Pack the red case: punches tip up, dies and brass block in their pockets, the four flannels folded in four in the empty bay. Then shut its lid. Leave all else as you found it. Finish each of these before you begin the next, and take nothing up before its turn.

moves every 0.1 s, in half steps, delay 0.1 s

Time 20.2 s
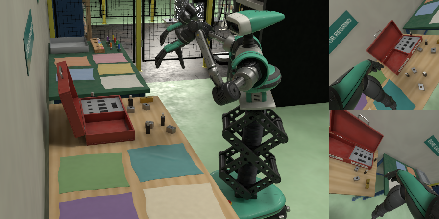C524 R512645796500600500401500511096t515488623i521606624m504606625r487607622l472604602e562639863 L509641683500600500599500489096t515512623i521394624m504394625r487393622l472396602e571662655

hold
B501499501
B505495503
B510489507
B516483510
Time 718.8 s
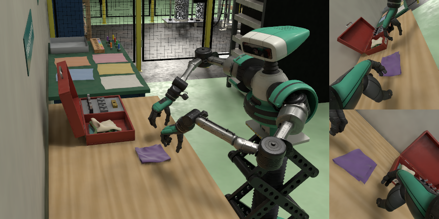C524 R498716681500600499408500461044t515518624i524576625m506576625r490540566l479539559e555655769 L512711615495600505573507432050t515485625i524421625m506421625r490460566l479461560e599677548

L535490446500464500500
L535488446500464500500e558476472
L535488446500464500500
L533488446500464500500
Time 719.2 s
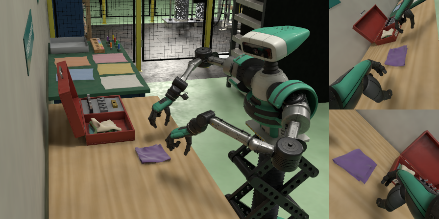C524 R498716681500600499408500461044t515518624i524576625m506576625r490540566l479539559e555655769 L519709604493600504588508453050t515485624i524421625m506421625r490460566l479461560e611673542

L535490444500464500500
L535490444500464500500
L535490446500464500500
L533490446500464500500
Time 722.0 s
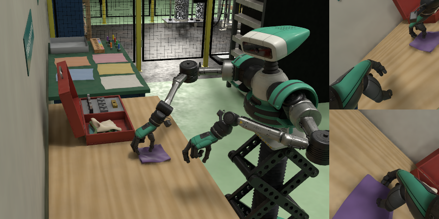C524 R480731640502600501405502468044t515518624i524576625m506576625r490540566l479539559e533661726 L534703579490600500599510509050t515485624i524421625m506421625r490460566l479461560e636663536

hold
hold
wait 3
R500502502
R500506500
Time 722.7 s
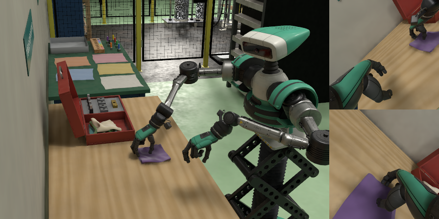C524 R480733640502600501405502468044t515518624i524576625m506576625r490540566l479539559e533663725 L534703579490600500599510509050t515485624i524421625m506421625r490460566l479461560e636663536

R502508500
R502508500
R502510500
R502512500
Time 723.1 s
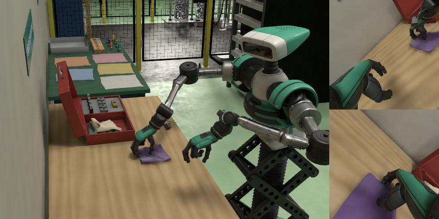C524 R480734640501600501405502468043t515518624i524576625m506576625r490540566l479539559e533663725 L534703579490600500599510509050t515485624i524421625m506421625r490460566l479461560e636663536

hold
R500512502
Rt501499500
hold
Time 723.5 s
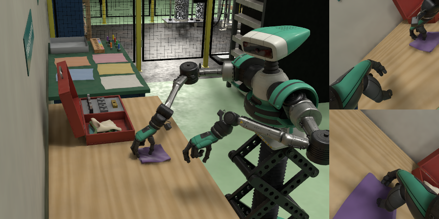C524 R480734640501600501405502468043t514518624i524576625m506576625r490540566l479539559e533663725 L535703579490600500599510509050t515485624i524421625m506421625r490460566l479461560e636663536

Rt501499501m501500501
Rt501502501i500498500m501498501
Rt501504500i500495500m500496500
Rt500505500m500495500
R502510500t500505500i500495500m500495500
Ri500495500m500495500
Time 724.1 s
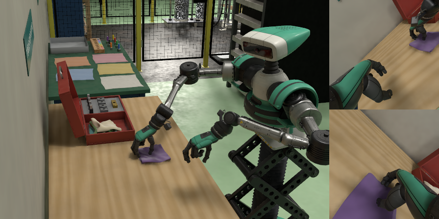C524 R480734640502600501405502468040t514518624i524572625m506573625r490540566l479539559e533663725 L535703579490600500599510509050t515485624i524421625m506421625r490460566l479461560e636663536

Rt501505500i500495500m500495500
R500510502t501506500i500495500m500495500
Ri500495500m500495500
Rt501502500i500495500m500495500
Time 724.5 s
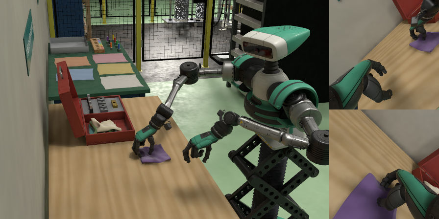C524 R480734640502600501405502468033t514519625i524567625m507568625r490540566l479539559e533663725 L535703579490600500599510509050t515485624i524421625m506421625r490460566l479461560e636663536

Ri500495500m500495500
Ri500494500m500495500
Ri500494500m500495500
Ri500494500m500495500
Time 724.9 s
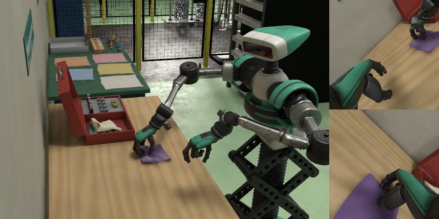C524 R480734639502600501405502468028t514519625i524561626m507562625r490540566l479539559e533663725 L535703579490600500599510509050t515485624i524421625m506421625r490460566l479461560e636663536

Ri500493500m500495500
Ri499493500m500495500
Ri499493499m500495500
Ri499492498m500494500
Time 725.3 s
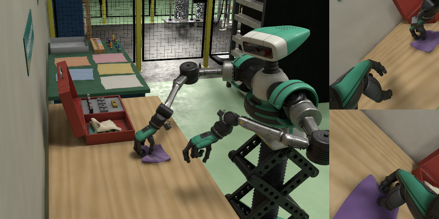C524 R480734639502600501405502468022t514519625i524555627m507556626r490540566l479539559e533663725 L535703579490600500599510509050t515485624i524421625m506421625r490460566l479461560e636663536

Rm500494500
Rm500494500
Rt501512498i499497499m499497498
Rt503526494i497491497m499492495r500500498l500500498
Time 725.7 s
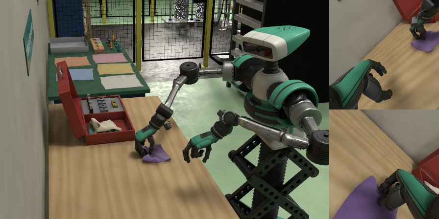C524 R480734640502600501405502468015t514519625i524548625m507550626r490540566l479539559e533663725 L535703579490600500599510509050t515485624i524421625m506421625r490460566l479461560e636663536

Rt504538487i495486493m498487491r500500497l501500497
Rt505538486i495485492m498486492
Ri494485492m498486492r500500497l501501497
Rt505534486r500500497
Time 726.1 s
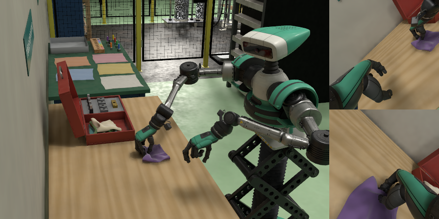C524 R480734640502600501405502468003t514528623i523546624m506547623r490540563l479539557e533663725 L535703579490600500599510509050t515485624i524421625m506421625r490460566l479461560e636663536

Rt505534486m498485491l500501498
R502512502t505535485m498484490r500500497l500500498
Rl500500498
Rt505536485r500501497l500501498
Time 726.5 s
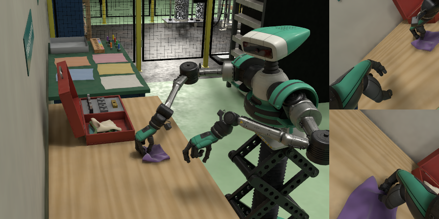C524 R480734640501600501405501468002t514529624i524546624m506546624r490540560l479540554e533663725 L535703579490600500599510509050t515485624i524421625m506421625r490460566l479461560e636663536

Rl500501498
R502510500
Rr500501499l500501499
Rm498484490
hold
Rr499501499
hold
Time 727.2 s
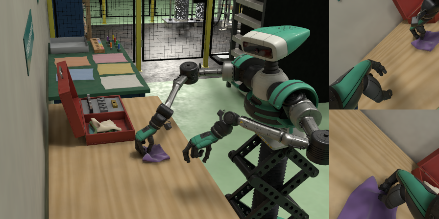C524 R480734640501600501405501468002t514530624i524546624m506547625r490542557l478542551e533663725 L535703579490600500599510509050t515485624i524421625m506421625r490460566l479461560e636663536

hold
R500496500m498484490r500501499
R502488502
R502472502
R503458503498502500500
R505450503 L502498500
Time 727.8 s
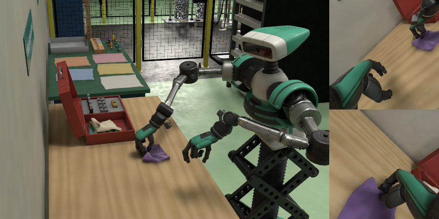C524 R480732640502600501405502468001t514530624i524546624m506547625r490543556l478542551e533662726 L534704579490600500599510509050t515485624i524421625m506421625r490460566l479461560e636663536

R509458504
R507470504500500502500
R503480503
R502490502
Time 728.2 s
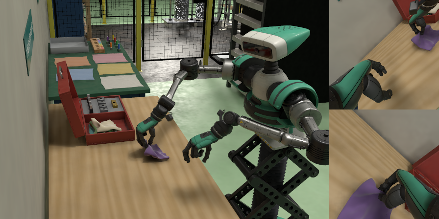C524 R482723641501600500405501469001t514530624i524546624m506547625r490543556l478542551e533658729 L535703579490600500599510509050t515485624i524421625m506421625r490460566l479461560e636663536

hold
hold
hold
hold
R507490506
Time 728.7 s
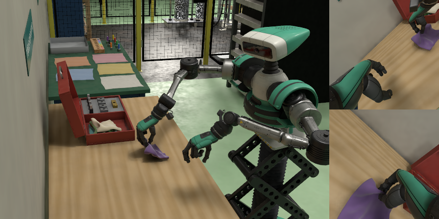C524 R482722641501600500405501469001t514530624i524546624m506547625r490543556l478542551e533658729 L534703579490600500599510509050t515485624i524421625m506421625r490460566l479461560e636663536

R513478513
R522464521
R529458527
R529456535500502500500
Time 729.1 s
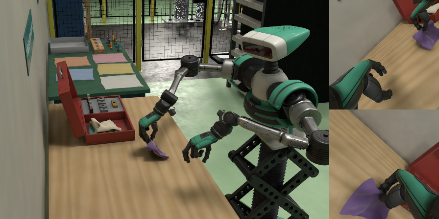C524 R485717644500600500405500469001t514530624i524546624m506547625r490543556l478542551e534656733 L534703579490600500599510509050t515485624i524421625m506421625r490460566l479461560e636663536

R525460543
R519468550
R512474556502500500500
R507482561
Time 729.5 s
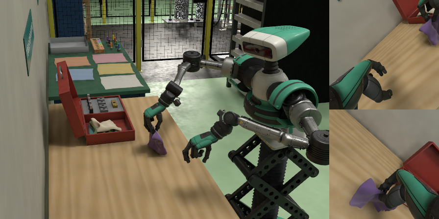C524 R490710653500600500405500470001t514530624i524546624m506547625r490543556l478542551e537653742 L534703579490600500599510509050t515485624i524421625m506421625r490460566l479461560e636663536

R502488564
R499492566500502498500
R500492564
R498492563
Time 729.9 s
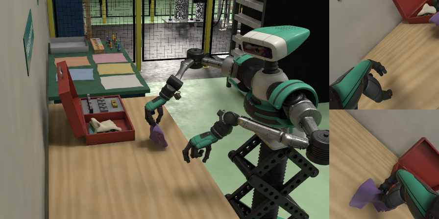C524 R490708666500600500404500471001t514530624i524546624m506547625r490543556l478542551e542652753 L534703579490600500599510509050t515485624i524421625m506421625r490460566l479461560e636663536

R498492563
R494494564500502500500
R492494564
R485496564
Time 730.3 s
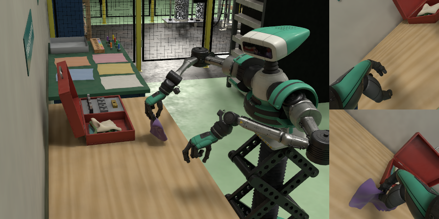C524 R489706679500600500404500471001t514530624i524546624m506547625r490543556l478542551e549653763 L534703579490600500599510509050t515485624i524421625m506421625r490460566l479461560e636663536

R482498562
R480500561502502498500
R478498561e524496522
R476498560
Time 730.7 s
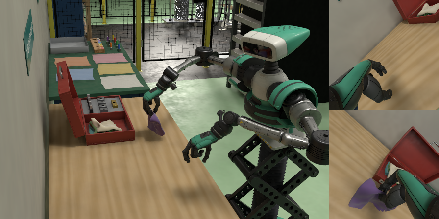C524 R485706691500600500404501472001t514530624i524546624m506547625r490543556l478542551e555654770 L534703579490600500599510509050t515485624i524421625m506421625r490460566l479461560e636663536

R476498560
R475500558500502500500
R469500554
R459502546500502502500
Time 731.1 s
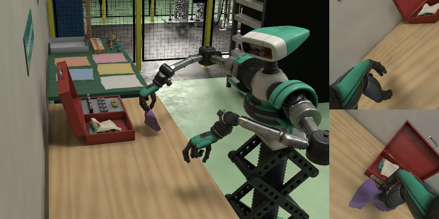C524 R480706703500600500404501473001t514530624i524546624m506547625r490543556l478542551e560654774 L534703579490600500599510509050t515485624i524421625m506421625r490460566l479461560e636663536

R449502534499500506500
R444504514499500506500
R440504501498500508500
R439506490498500508500
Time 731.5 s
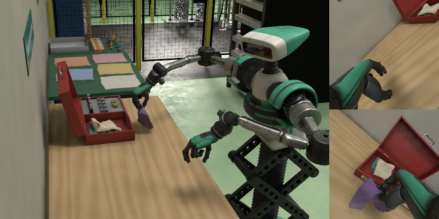C524 R469706708498600500404498473001t514530624i524546624m506547625r490543556l478542551e559654773 L534703579490600499599510509050t515485624i524421625m506421625r490460566l479461560e636663536

R439506488498500508500
R440508486498500510500
R440510486497500512500e472498469
R442514485497500514500
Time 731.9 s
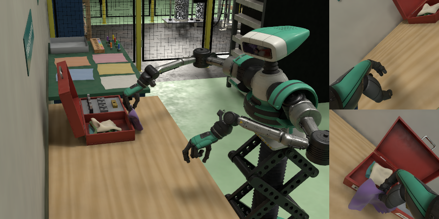C524 R457708706492600498404492473001t514530624i524546624m506547625r490543556l478542551e552655767 L534703579490600500599510509050t515485624i524421625m506421625r490460566l479461560e636663536

R442512485497502514500
R442516485497502514500t505535485
R440512482496500516500
R442512483496500518500
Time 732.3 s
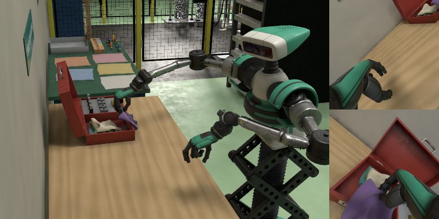C524 R444711703484599496405483474001t514531624i524546624m506547625r490543556l478542551e546656759 L534703579490600500599510509050t515485624i524421625m506421625r490460566l479461560e636663536

R442510485496500518500
R442510485494500517500
R442512485494500519500t505535485
R444518485496500518500
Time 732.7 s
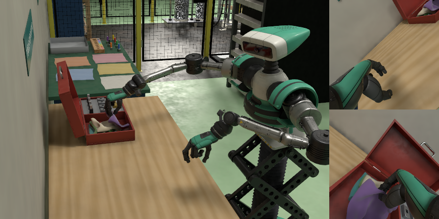C524 R432713699473596492408472474001t514531624i524546624m506548626r490543556l478542551e541659752 L534703579490600500599510509050t515485624i524421625m506421625r490460566l479461560e636663536

R448524486496500516500
R461532489497500512500
R477534495498502508500
R488532497499502506500
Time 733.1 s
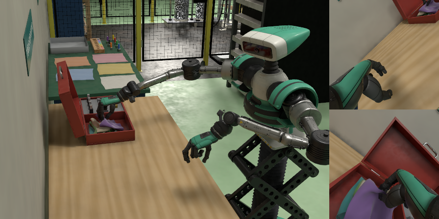C524 R422718696465593490410463475001t514531624i524546624m506548626r490543556l478542551e537664742 L534703579490600500599510509050t515485624i524421625m506421625r490460566l479461560e636663536

R494524499i493485492
hold
hold
hold
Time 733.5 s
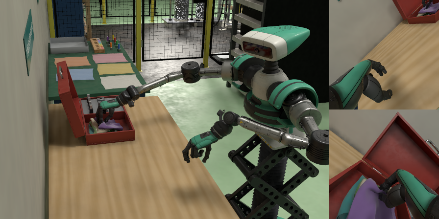C524 R421722696463592490411461476001t514531624i524546624m506548626r490543556l478542551e537667739 L534703579490600500599510509050t515485624i524421625m506421625r490460566l479461560e636663536

hold
R500502500
R498504500500498502500
R498506500
R496506499
R496506499
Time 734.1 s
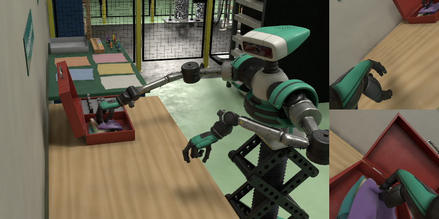C524 R421723696462592490412461475001t514531624i524546624m506548626r490543556l478542551e537667739 L534703579490600500599510509050t515485624i524421625m506421625r490460566l479461560e636663536

R496506499
hold
hold
hold
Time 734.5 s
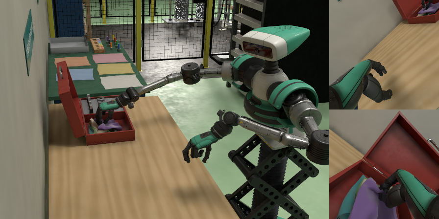C524 R420724696462592490412461475001t514531624i524546624m506548626r490543556l478542551e536668737 L534703579490600500599510509050t515485624i524421625m506421625r490460566l479461560e636663536

hold
Rt505534486
Rt504525491i497494496m499492493r500499502l500499501
Rt502506498i500510501m500510498r500498506l500499503
Rt501491500i501522501m500519500r500499506l501498506
Rt500487501i500523501m500522500r500498508
Rt500484502i499519500m499518501r500499505
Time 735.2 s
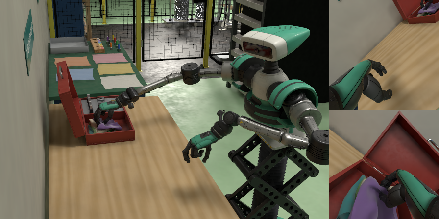C524 R420724696462592490412461475015t515531623i525560625m507561625r490541561l478540555e536668737 L534703579490600500599510509050t515485624i524421625m506421625r490460566l479461560e636663536

Rt500489501i499508500m499508500r500499503l500500502
Rt500496500r500500501l500500502
Ri500499500m500499500r500500501
hold
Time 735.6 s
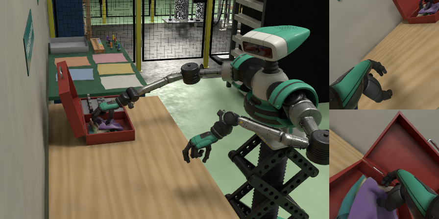C524 R420724696462592490412461475039t515519624i524573626m506573625r490540566l478540559e536668737 L534703579490600500599510509050t515485624i524421625m506421625r490460566l479461560e636663536

Rl500500501
Rt500501500
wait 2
Rt500501501
R502488500t501494501i500506500m500506500
R506472501t501492500i500507500m500507500
R514448501500502502500
R525430498t500498500
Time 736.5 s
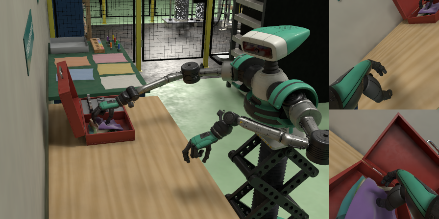C524 R420723696462592489412461475043t515518625i524575626m506576625r490540566l478540559e537667739 L534703579490600500599510509050t515485624i524421625m506421625r490460566l479461560e636663536

R539422490
R556428480499500504500
R566438472499500506500
R571444469498500508500
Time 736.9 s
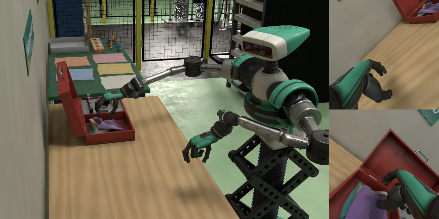C524 R428708694460591490412459476051t516514625i524579625m506580625r490540566l478540559e541661750 L534703579490600500599510509050t515485624i524421625m506421625r490460566l479461560e636663536

R571448467497500505500
R574452465497500505500
R574454464499498506500
R576458462499498506500
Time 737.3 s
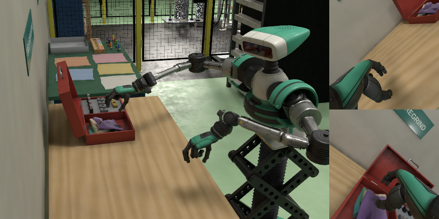C524 R442697688455589488414454477051t516514625i524579625m506580625r490540566l478540559e546659759 L534703579490600500599510509050t515485624i524421625m506421625r490460566l479461560e636663536

R576462462499500506500
R579464461499500506500
R572466463499498504500e509488512
R562470469499498504500e506486508
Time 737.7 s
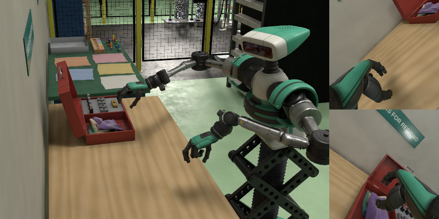C524 R456689681451586487416450478051t516514625i524579625m506580625r490540566l478540559e550658764 L534703579490600500599510509050t515485624i524421625m506421625r490460566l479461560e636663536

R549478474500500502500
R537482482500500502500
R523490489
hold
